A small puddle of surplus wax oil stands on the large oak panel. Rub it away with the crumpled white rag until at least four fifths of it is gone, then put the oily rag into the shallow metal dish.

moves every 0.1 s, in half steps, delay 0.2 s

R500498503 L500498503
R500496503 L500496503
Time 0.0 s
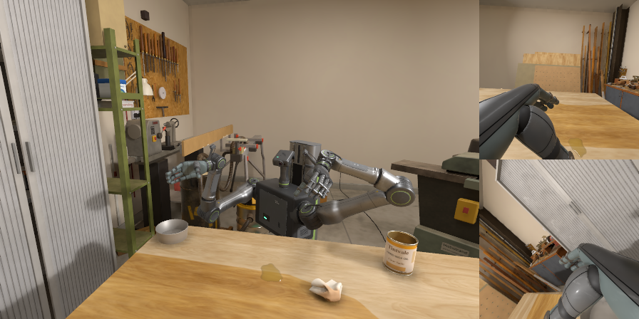C513 R437578513494517402400497506114t518487647i525624648m505625649r485625645l467623622e454653582 L561585481435567464489539591114t518513647i525376648m505376649r485375645l467377622e670591504

R500492503e502496499 L500492503e498494494
R502484503e502488499 L501484504e497488492
R502476503e502480499 L501476504e496480491
R502468503e502472499 L501468504e497472492
R500460503e500464500 L500460503e497464492
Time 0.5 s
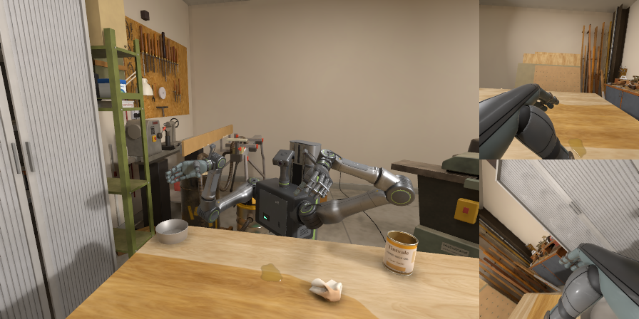C513 R437577513494517402400497506114t518487647i525624648m505625649r485625645l467623622e454652582 L561584481435567464489539592114t518513647i525376648m505376649r485375645l467377622e671590504

R500452503e500456500 L500452503e498456494
R500444503e500448500 L501444502e499448498
R500438503e500442500 L500438503e500442507
R501434504e498438501 L500434503e501438512
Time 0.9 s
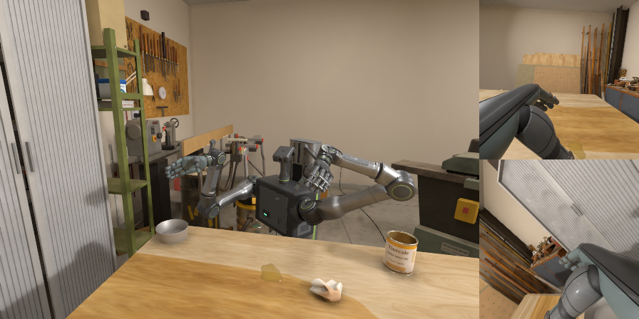C513 R437571513494517402400498506114t518487647i525624648m505625649r485625645l467623622e454646582 L561578481435567464489539592114t518513647i525376648m505376649r485375645l467377622e671584504

R501438504e500442500 L501436504e500442507
R501444504e502448499 L501442504e498448497
R501444502e502448499 L501444502e498448494
R501444502e502448499 L500444503e496448495
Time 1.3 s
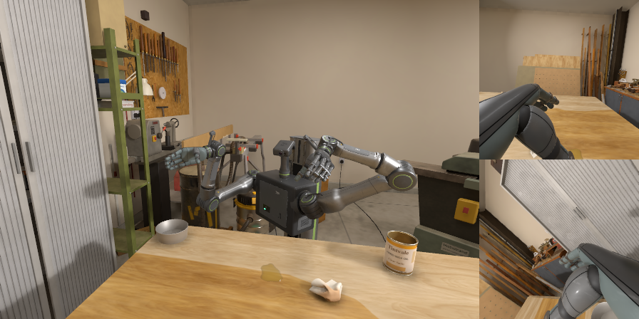C513 R437560513494517402400497506114t518487647i525624648m505625649r485625645l467623622e454635582 L561568481435567464489539592114t518513647i525376648m505376649r485375645l467377622e671573507

R501444502e502448499 L500444503e496448495
R501444504e502450499 L501444504e498448497
R500448503e502452499 L501446504e497450492
R500446503e502450499 L500444503e497450492
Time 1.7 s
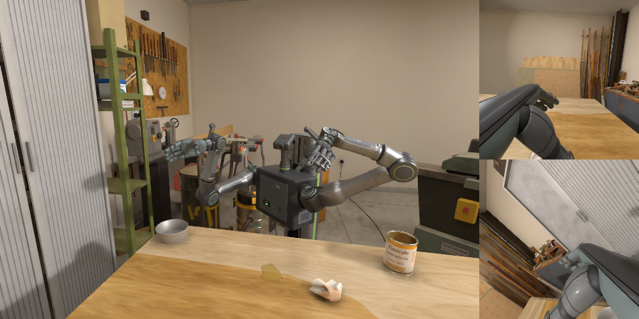C513 R437551513494517402400498506114t518487647i525624648m505625649r485625645l467623622e454625582 L561558481435567464489539592114t518513647i525376648m505376649r485375645l467377622e671564507

R500444503e502448499 L500444503e498448494
R502444503e502448499 L500444503e498448494
R502446503e502452499 L501446504e497450492
R502446503e502450499 L501444504e498448494
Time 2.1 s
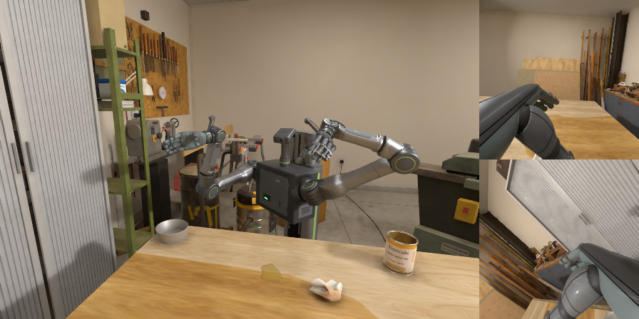C513 R437542513494517402400498506114t518487647i525624648m505625649r485625645l467623622e454616582 L561549481435567464489539592114t518513647i525376648m505376649r485375645l467377622e671555507

R500446503e502450499 L501446504e497450492
R500446503e502450499 L500446503e496450491
R501444504e500448500 L500444503e497448492
R501446504e502450499 L500444503e497448492
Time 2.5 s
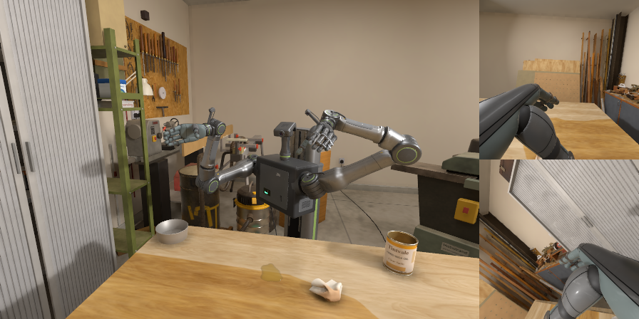C513 R437533513494517402400498506114t518487647i525624648m505625649r485625645l467623622e454607582 L561540481435567464489539592114t518513647i525376648m505376649r485375645l467377622e671546507

R501442504e502448499 L501442504e496446495
R501442504e502446499 L501442504e496446495
R500444503e502448499 L501444504e497448492
R500444503e502448499 L501444504e497448492
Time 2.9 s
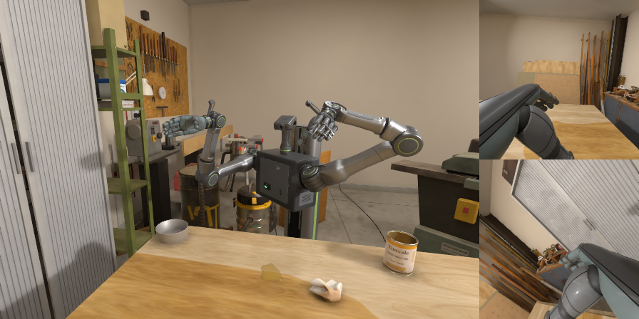C513 R437523513494517402400498506114t518487647i525624648m505625649r485625645l467623622e454598582 L561530481435567464489539592114t518513647i525376648m505376649r485375645l467377622e671536507

R500442503e502446499 L500442503e498448494
R502444503e502448499 L500444503e497448492
R502444503e502450499 L501444504e497450492
R501446504e502450499 L501446504e497450492
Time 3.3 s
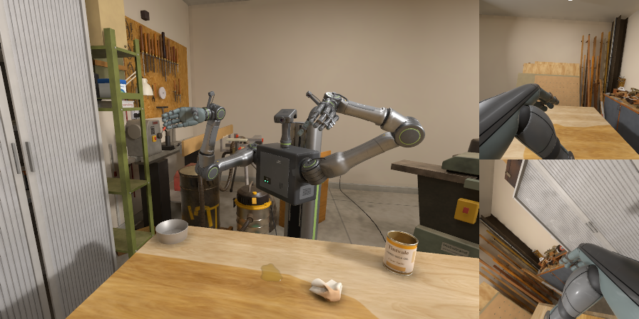C513 R437514513494517402400498506114t518487647i525624648m505625649r485625645l467623622e454588582 L561521481435567464489539592114t518513647i525376648m505376649r485375645l467377622e671527507

R501446504e502450499 L501446504e497450492
R501444504e500448500 L500444503e496448495
R501446504e502450499 L500444503e498448494
R500444503e502450499 L501444504e496448495
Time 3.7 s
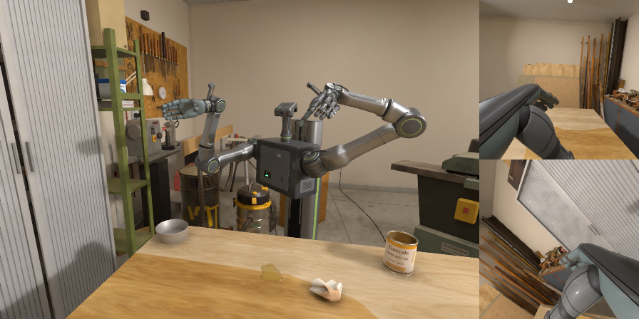C513 R437504513494517402400498506114t518487647i525624648m505625649r485625645l467623622e454579582 L561512481435567464489539592114t518513647i525376648m505376649r485375645l467377622e671518507

R500446503e502450499 L501446504e496450491
R501444504e502448499 L501444504e497450492
R501446504e502450499 L500446503e496450491
R501446504e502450499 L501446504e497450492
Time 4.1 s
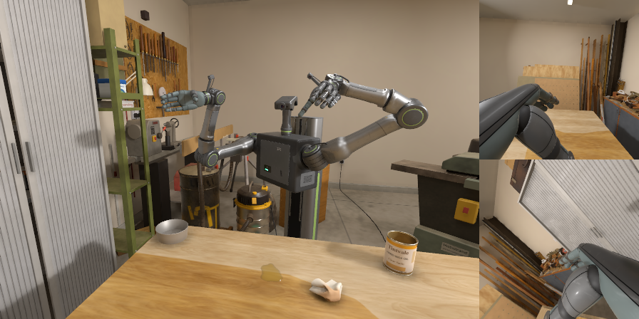C513 R437495513494517402400497506114t518487647i525624648m505625649r485625645l467623622e454570582 L561502481435567464489539592114t518513647i525376648m505376649r485375645l467377622e671508507

R501446504e502452499 L501446504e497450492
R502450503e503454498 L501448504e496452488
R502456503e505460496 L501454504e493458478
R501464504e505468496 L500462503e492466473
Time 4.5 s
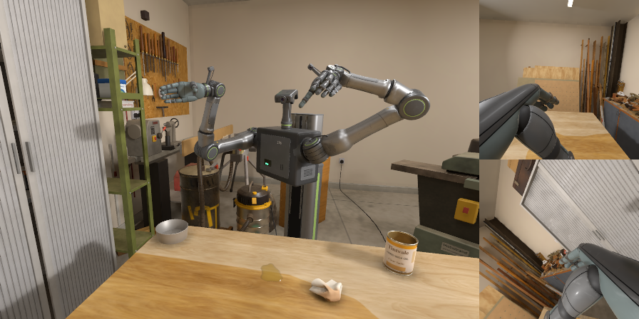C513 R437486513494517402400498506114t518487647i525624648m505625649r485625645l467623622e454561582 L561493481435567464489539592114t518513647i525376648m505376649r485375645l467377622e671499507

R500472503e503476498 L500472503e492474479
R500480503 L500480503e494482489
R501486504 Le496490495
hold
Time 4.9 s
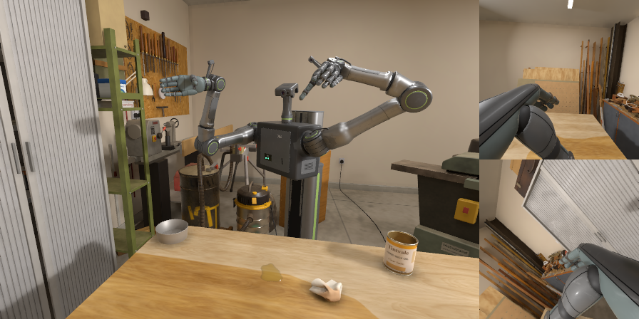C513 R437480513494517402400498506114t518487647i525624648m505625649r485625645l467623622e454554582 L561487481435567464489539592114t518513647i525376648m505376649r485375645l467377622e671493504

hold
hold
hold
R500494503 L501494504
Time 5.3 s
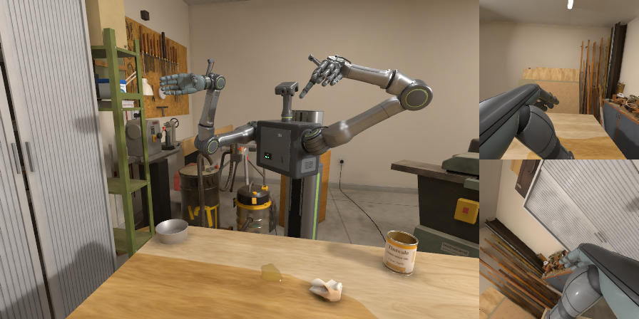C513 R437478513494517402400498506114t518487647i525624648m505625649r485625645l467623622e454553582 L561486481435567464489539592114t518513647i525376648m505376649r485375645l467377622e671491504

R501484504e502490499 L501484504e497488492
R501470504e502474499 L501470504e497474492
R501452504e502458499 L501452504e498456497
R501440504e500444500 L501438504e500444510
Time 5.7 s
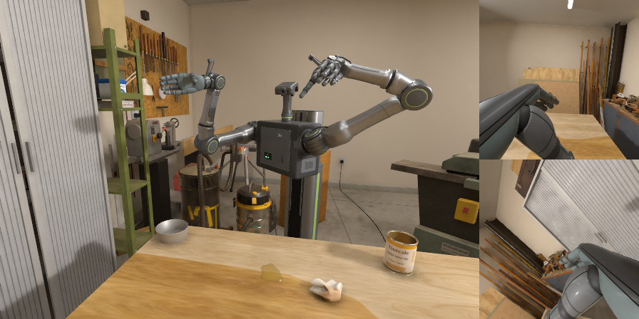C513 R437478513494517402400498506114t518487647i525624648m505625649r485625645l467623622e454552582 L561485481435567464489539592114t518513647i525376648m505376649r485375645l467377622e671491504

R501436504e498440501 L501436504e501440512
R501442504e500444500 L499440506e498446504
R501448504e502450499 L499446506e497450492
R501448502e502452499 L500446503e497450490
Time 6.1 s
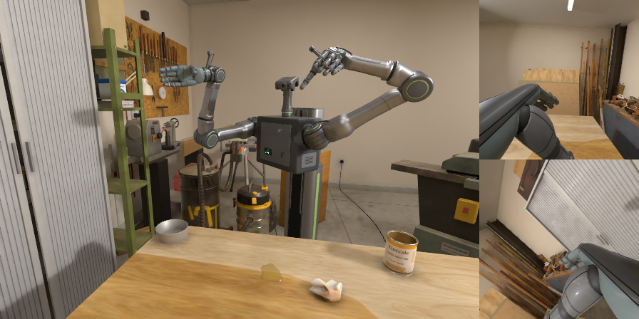C513 R437469513494517402400497506114t518487647i525624648m505625649r485625645l467623622e454543582 L561476480435567464489539592114t518513647i525376648m505376649r485375645l467377622e671482507

R501446502e502450499 L501446504e496450491
R501444504e502450499 L501444504e497450492
R502444506e502448499 L502444506e497450492
R502450506e502456499 L501450504e495454484
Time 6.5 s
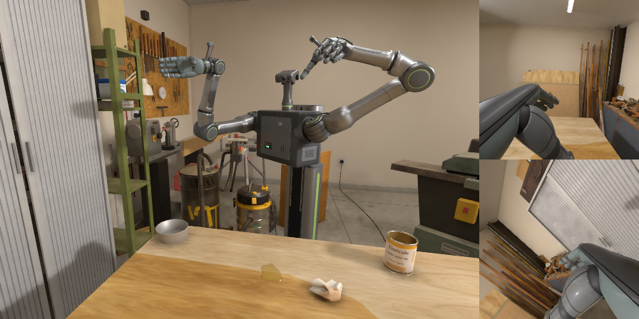C513 R437460512494517402400498506114t518487647i525624648m505625649r485625645l467623622e454534582 L561467480435567464489539592114t518513647i525376648m505376649r485375645l467377622e671473507

R501464504e505468496 L501464504e491466472
Le491482472
hold
hold
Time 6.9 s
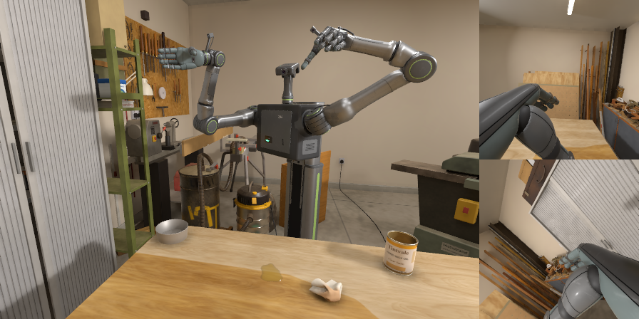C513 R437451513494517402400497506114t518487647i525624648m505625649r485625645l467623622e454526582 L561458481435567464489539591114t518513647i525376648m505376649r485375645l467377622e671464505

hold
hold
hold
L491512494501502494500t500498501i500502501m500502500r500502500l500502501
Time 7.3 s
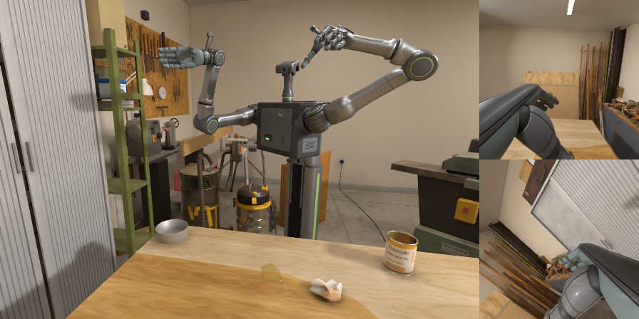C513 R437451512494517402400498506114t518487647i525624648m505625649r485625645l467623622e454525582 L561458480435567464489539592114t518513647i525376648m505376649r485375645l467377622e671464504

L477532482500504487500t500494501i500506501m500506500r500506500l500504502
L463558471500506480500t500491501i500509501m500509500r500509500l500506503
L452574463501508474500t500490500i500510500m500511500r500510500l500506503
L447588457503510470500t500490500i500510500m500511500r500511500
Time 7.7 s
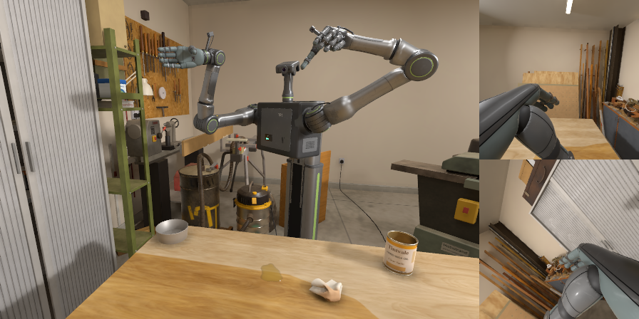C513 R437451513494517402400497506114t518487647i525624648m505625649r485625645l467623622e454525582 L560460479437569465491539592114t518510648i525379649m505378649r485377645l467379624e669464501

L448596454501512469500t500490500i500510500m500511500r500511500l500505502
L451600452501512469500t500497500i500504500m500505500r500506500l500506503
L453604451501514469500t500489500i500504500m500502500r500505500l500508503
L457606450501514469500t500499500i500499500m500501500r500501500l500508503
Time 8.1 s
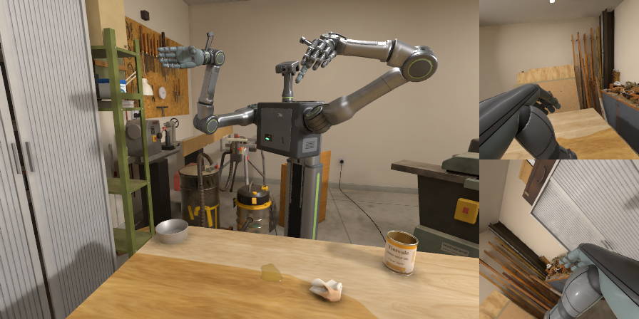C513 R437451513494517402400498506114t518487647i525624648m505625649r485625645l467623622e454525582 L551476472447579469503538592087t518497648i525392650m505392649r485391645l467386627e661465491

L462608453501514472500t500496500i500503500m500505500r500504500
L469610453499514473500i500503500
L473612455498516474500m500503500
L479614456498516477500t500493500i500502500m500502500e470572437
